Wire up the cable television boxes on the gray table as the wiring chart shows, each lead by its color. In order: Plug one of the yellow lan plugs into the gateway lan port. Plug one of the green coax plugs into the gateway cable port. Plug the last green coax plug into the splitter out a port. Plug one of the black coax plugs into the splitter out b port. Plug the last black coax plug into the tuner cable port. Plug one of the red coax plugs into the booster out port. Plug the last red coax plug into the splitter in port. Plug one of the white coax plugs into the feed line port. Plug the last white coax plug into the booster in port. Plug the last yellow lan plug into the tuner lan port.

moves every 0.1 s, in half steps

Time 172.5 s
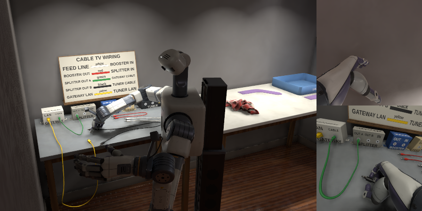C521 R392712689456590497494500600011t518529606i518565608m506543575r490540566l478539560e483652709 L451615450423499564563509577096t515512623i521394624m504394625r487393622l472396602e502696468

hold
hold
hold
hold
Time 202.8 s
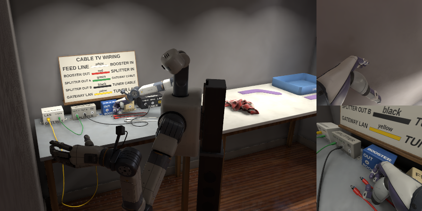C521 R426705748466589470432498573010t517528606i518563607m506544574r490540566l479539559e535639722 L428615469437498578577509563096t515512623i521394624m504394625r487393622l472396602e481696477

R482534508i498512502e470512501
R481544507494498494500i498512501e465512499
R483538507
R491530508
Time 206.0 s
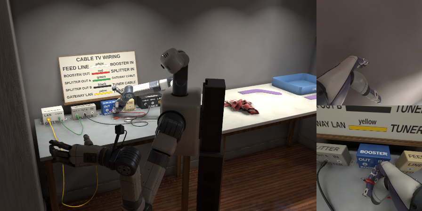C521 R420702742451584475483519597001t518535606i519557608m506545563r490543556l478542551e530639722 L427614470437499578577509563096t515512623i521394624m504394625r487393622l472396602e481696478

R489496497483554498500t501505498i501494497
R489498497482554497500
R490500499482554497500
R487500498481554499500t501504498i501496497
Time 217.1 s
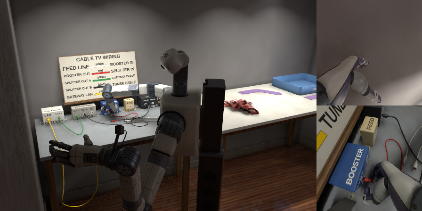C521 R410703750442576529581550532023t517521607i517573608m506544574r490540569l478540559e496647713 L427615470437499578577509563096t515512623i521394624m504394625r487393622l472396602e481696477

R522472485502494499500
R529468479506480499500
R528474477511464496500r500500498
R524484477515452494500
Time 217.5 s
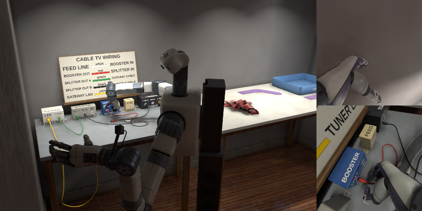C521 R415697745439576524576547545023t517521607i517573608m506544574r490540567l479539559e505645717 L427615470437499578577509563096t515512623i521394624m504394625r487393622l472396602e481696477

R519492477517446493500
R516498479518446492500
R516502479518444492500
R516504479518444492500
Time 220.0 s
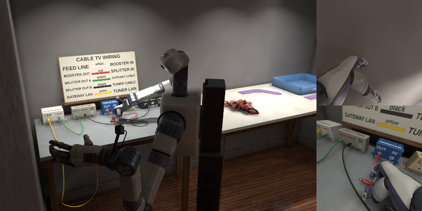C521 R424708724461589477449500586016t517525607i517569608m506544574r490540566l479539559e534639722 L427615470437499578577509563096t515512623i521394624m504394625r487393622l472396602e481696477

R489528493
R493518495t500497500i500499500
R496508498t501503498i501495498m500500499r500500499
Rt501509497i502490496m500500497r500500497l500501498
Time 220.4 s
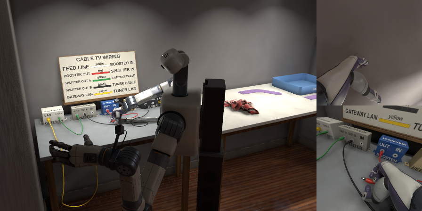C521 R423712723461589477449500586014t517526606i518566607m506544574r490540566l479539559e532641722 L427614470437499578577509563096t515512623i521394624m504394625r487393622l472396602e481696477

R499506498t501515495i502485493l500500497
Ri501489495m500500497r500500497l501500497
Rt499495502i498509504m500500502r500500502l500500502
Rt500496502i500502503
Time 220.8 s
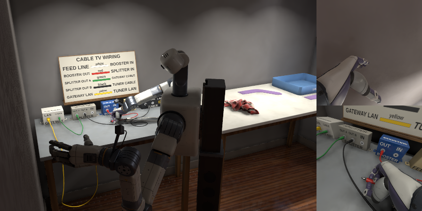C521 R423712723461589477449500586002t518534604i519558605m506544571r490540563l479539557e531641722 L427615470437499578577509563096t515512623i521394624m504394625r487393622l472396602e481696477

Rt500500501i500497501m500500499r500501500l500501500
Rt500505499i501492498r500500497l500500497
Rt500506498i501492497m500500497l501500497
Rt500507498i501493497m500500497r500500497l501500498
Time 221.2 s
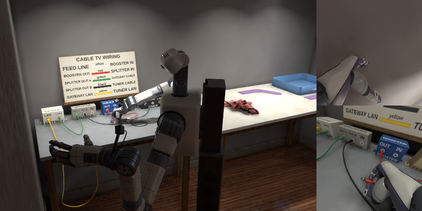C521 R423712723461589477449500586002t518533604i519557606m507544570r490540563l479539556e531641722 L427615470437499578577509563096t515512623i521394624m504394625r487393622l472396602e481696477

Rm500500497r500500497l501501498
Ri501493498m500500497l500500498
Rt500506498m500500497r500500497l500500498
Rm500500497l500500498
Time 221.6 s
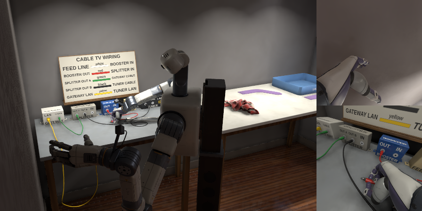C521 R423712723461589477449500586001t518534605i519557607m507544567r491540560l479540554e532641722 L427615470437499578577509563096t515512623i521394624m504394625r487393622l472396602e481696477

R498502501
R495490503i501492496m500501498r499501498l500501498
R490474503497502499500
R480462505491514501500
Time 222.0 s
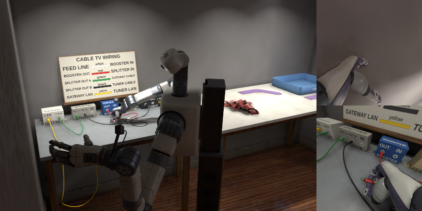C521 R422710723461589477450501587001t518534606i519556607m507544564r490541557l479541551e531640722 L427615470437499578577509563096t515512623i521394624m504394625r487393622l472396602e481696477

R471460505487528501500m500501499r500501499l500501499e475496501
R462468506480540502500
R459476510478548501500
R461486509475552501500r500502499
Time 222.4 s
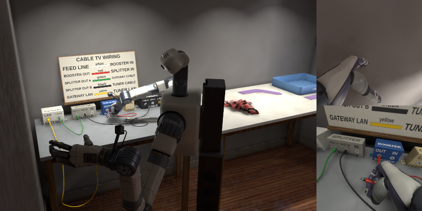C521 R414703724454586477474512596002t518534606i519556607m507545563r490541556l478542551e524641721 L427615470437499578577509563096t515512623i521394624m504394625r487393622l472396602e481696477

R461490509475552501500
R463492508476550502500
R463494508478550501500
R463496508475552501500
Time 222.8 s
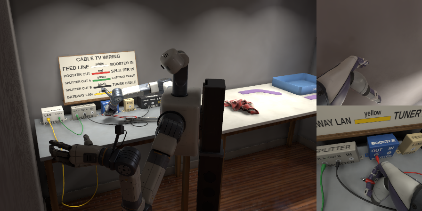C521 R407701726446581480505527596002t518534606i519556607m507545563r490543556l478542550e512644719 L427615470437499578577509563096t515512623i521394624m504394625r487393622l472396602e481696477

R462500506475552501500
R465500507476550502500
R466502506478550501500t501508496i502491496
R465502507478550501500
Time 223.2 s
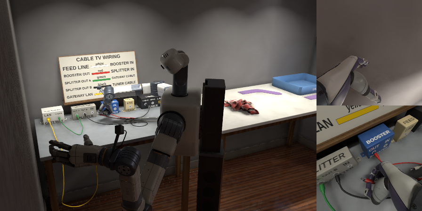C521 R398701728438577488542546578002t518534606i519556607m507545563r490543556l478542550e500646715 L427615470437499578577509563096t515512623i521394624m504394625r487393622l472396602e481696477

R465502507475550501500
R467502507476548502500
R471504505478546501500
R475506505482538501500
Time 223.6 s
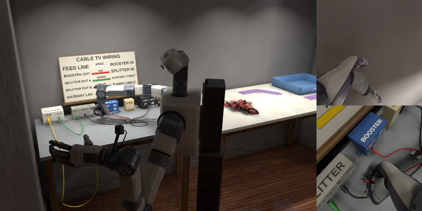C521 R391702730434576498565558550002t518534606i520556608m507545563r490543556l478542550e487648709 L427615470437499578577509563096t515512623i521394624m504394625r487393622l472396602e481696477

R480506505487530501500
R486504504491522501500
R491502501493516500500
R496502500496508500500
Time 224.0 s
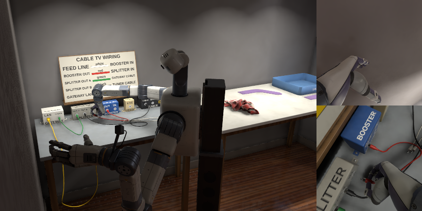C521 R388703731434575503572561533002t518534606i520556608m507545563r490543556l478542550e481648704 L427615470437499578577509563096t515512623i521394624m504394625r487393622l472396602e481696477

hold
hold
hold
hold
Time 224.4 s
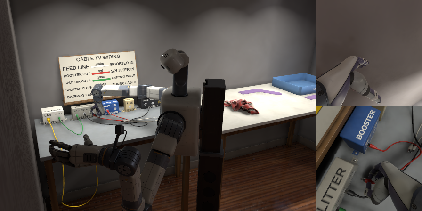C521 R388703731434575503572562532002t518534606i520556608m507545563r490543556l478542550e481648704 L427615470437499578577509563096t515512623i521394624m504394625r487393622l472396602e481696477

hold
hold
hold
hold
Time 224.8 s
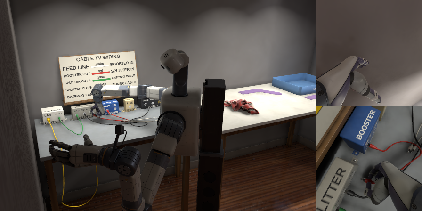C521 R388703731434575503572562532002t518534606i520556608m507545563r490543556l478542550e481648704 L427615470437499578577509563096t515512623i521394624m504394625r487393622l472396602e481696477

hold
hold
R497500506503508501500
R494502513505516501500
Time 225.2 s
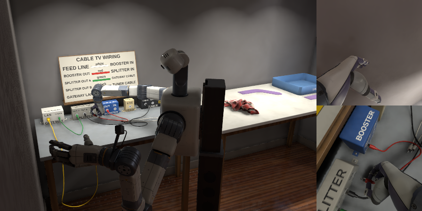C521 R387703732434575507573561530002t518534606i520556608m507545563r490543556l478542550e480648703 L427614470437499578577509563096t515512623i521394624m504394625r487393622l472396602e481696477

R491502517505520501500
R491502517505518501500
R493502516505512501500
R494500513
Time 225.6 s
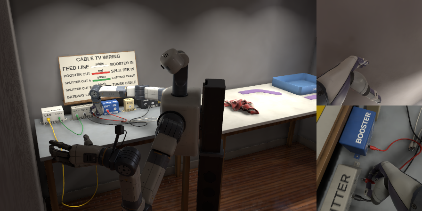C521 R386703735435574516575561524002t518534606i520556608m507545563r490543556l478542550e477648700 L427615470437499578577509563096t515512623i521394624m504394625r487393622l472396602e481696477

R496500514
R495500512
R494500510
R496498509
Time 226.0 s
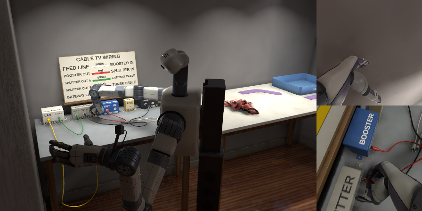C521 R385703738435574516575561524001t517535606i520556608m507545563r490543556l478542550e475648699 L427615470437499578577509563096t515512623i521394624m504394625r487393622l472396602e481696477

R496500509
R495500512
hold
hold
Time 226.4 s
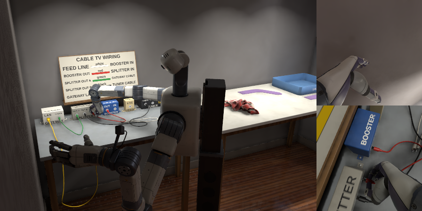C521 R385703738435574516575561524001t517535606i519557608m507545563r490543556l478542550e473647698 L427615470437499578577509563096t515512623i521394624m504394625r487393622l472396602e481696477

hold
R497500511t502513494i502486492r500500501l500500501
R495500515t503519489i503481487
R496500516
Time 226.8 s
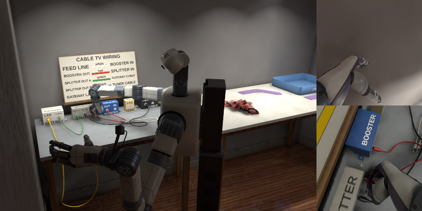C521 R384703739435574516575561524001t516535605i518557608m507545563r490543557l478542551e473647697 L427615470437498578577509563096t515512623i521394624m504394625r487393622l472396602e481696477

R497502518r499500499
R495502519i504480487
R495502519
R497500518
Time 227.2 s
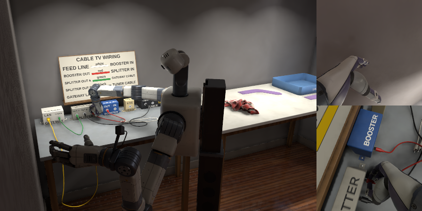C521 R384703740435574516575561524000t515536605i519557608m507545563r489543556l478542551e471647696 L427615470437498578577509563096t515512623i521394624m504394625r487393622l472396602e481696477

R498500520
hold
hold
R498500517
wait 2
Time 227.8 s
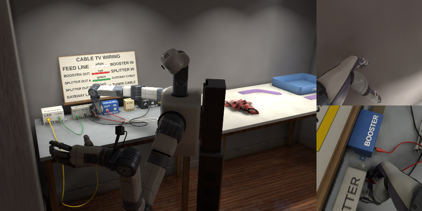C521 R384703741435574516575561524000t513536605i519557608m507545563r489543556l478542551e470647695 L427615470437498578577509563096t515512623i521394624m504394625r487393622l472396602e481696477

R500500507
R502500496
R505500493
R505500493
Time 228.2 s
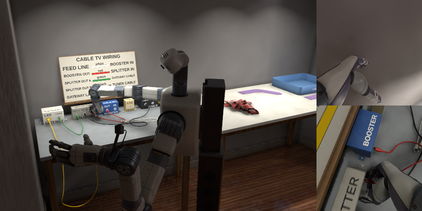C521 R384703740435574517575561524001t516535606i519556609m507545563r489543556l478542551e473647697 L427614471437499578577509563096t515512623i521394624m504394625r487393622l472396602e480696478

hold
Rt504520488i504480486
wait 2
Rt504518489i504482487r500500501
Rt503509495i502493494m500499504r501498503l501498502
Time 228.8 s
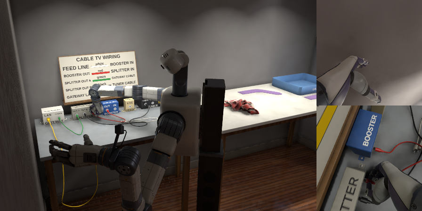C521 R384703740435574517575561524001t516535606i519556609m507545563r489543556l478542551e473647697 L427614470437499578577509563096t515512623i521394624m504394625r487393622l472396602e481696477

Rt502498499i500505498m500500507r501498505l501498506
Rt501494501i498510499m500498509r500498508l501498507
Rt501492502i498510500m500499508
Rt500494501i498507501r500500504l500500503
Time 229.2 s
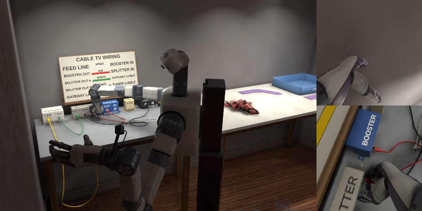C521 R384703739435574516575561524009t517530607i518564608m507543572r490540564l479539558e473647698 L427615470437499578577509563096t515512623i521394624m504394625r487393622l472396602e481696477

Rt500498499i500502500r500500502
Rt500501499
Ri500499500
hold
R505492497
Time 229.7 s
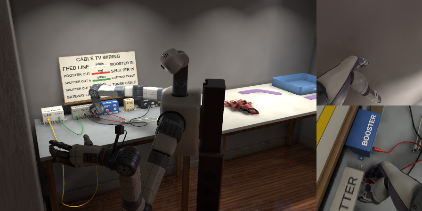C521 R384703739435574516575561524012t518528606i517566608m507544574r490540566l478539559e473647698 L427615470437499578577509563096t515512623i521394624m504394625r487393622l472396602e481696477

R515482494
R534472492501496495500
R559468489506488487500
R577474490512476477500
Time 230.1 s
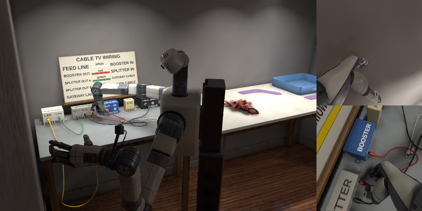C521 R391698737437576516577557528011t518528607i517566608m507544574r490540566l478539559e481646705 L427615470437499578577509563096t515512623i521394624m504394625r487393622l472396602e481696477

R590488492516468468500
R599500496520462463500
R601510499519460461500
R605516502521460460500e566482534
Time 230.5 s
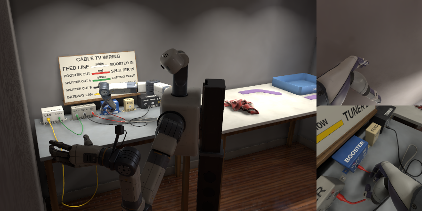C521 R409697736451586513578537551011t518528607i517566608m507544574r490540566l478539559e496644714 L427615470437499578577509563096t515512623i521394624m504394625r487393622l472396602e481696477

R602520501519462461500e567486528
R592520500518468467500
R576522500514474471500
R557522499510480478500
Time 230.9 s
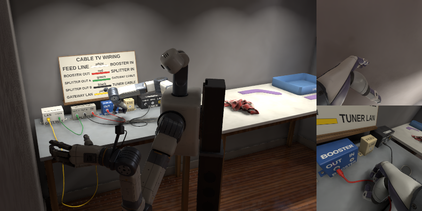C521 R430701736471594515568509573011t518528607i517566608m507544574r490540566l478539559e509642719 L427614470437499578577509563096t515512623i521394624m504394625r487393622l472396602e481696478

R537520500506486487500
R521514500503492494500
hold
R502502499501500497500
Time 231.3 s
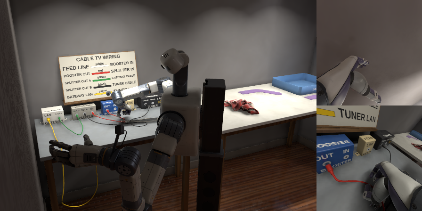C521 R438705736477596517561500579011t518528607i517566608m507544574r490540566l478539559e512642719 L427615470437499578577509563096t515512623i521394624m504394625r487393622l472396602e481696478

hold
hold
R498514501t500501500
R498528501t500503499i501496499m500500499
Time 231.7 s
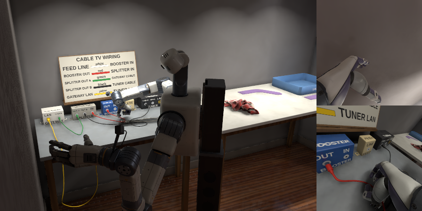C521 R437706736478596517561500579011t518528607i517566608m507544574r490540566l478539559e511642719 L427615470437499578577509563096t515512623i521394624m504394625r487393622l472396602e481696478

R500534500498500501500t500502500i500498500m499500500
R499528498t500504498i501495498m500500499r500500499
Rt500499500i499500500m500500501r500500501
R500504500t500499500i500501500
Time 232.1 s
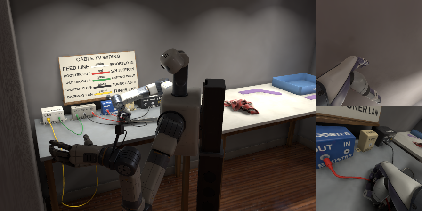C521 R437711736478596517561500579006t518532605i518562607m506543574r490540565l478539559e511644719 L427615470437499578577509563096t515512623i521394624m504394625r487393622l472396602e481696478

R500500500t500499501m500500501r500500501
hold
hold
Rt500505500i500495500
hold
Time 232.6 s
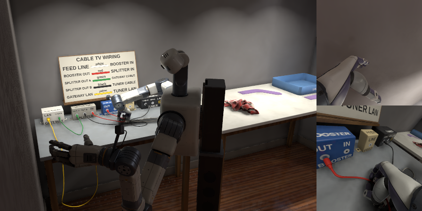C521 R437711736478596517561500579007t518531606i518563608m506543575r490540566l478539559e511644719 L427615470437499578577509563096t515512623i521394624m504394625r487393622l472396602e481696478

hold
Ri501495500
Ri501495500
Rt500496500
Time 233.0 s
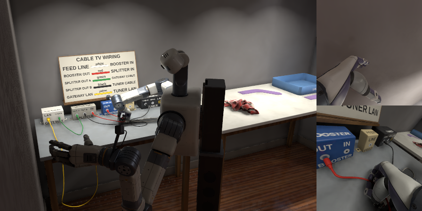C521 R437711736478596517561500579000t518536606i519556608m506543575r490540566l478539559e511644719 L427615470437499578577509563096t515512623i521394624m504394625r487393622l472396602e481696478

Ri500495500
Ri500495500
hold
Ri501495499
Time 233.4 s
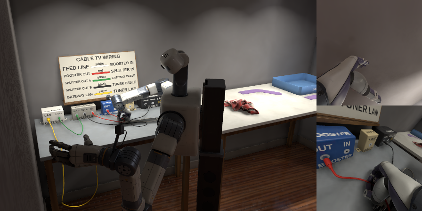C521 R437711736478596517561500579000t518532606i519551608m506543575r490540566l478539559e511644719 L427615470437499578577509563096t515512623i521394624m504394625r487393622l472396602e481696478

Rt500501500i500499499
Rt500504499i500497498m500500498r500500498l501500499
Rt500508497i501495496m500500497r500500497l501500497
Rt501508497i502493496m500500497
